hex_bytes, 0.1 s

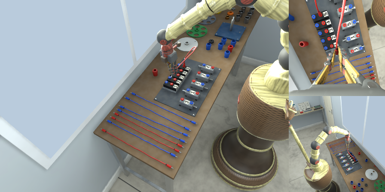R 68 959 946, 15 99 6, 66 -6 -75, 12. Base. Camera 2012, -9 78 62, 99 11 0

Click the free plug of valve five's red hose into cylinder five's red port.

86689782C8558CE6F5FF6800800800
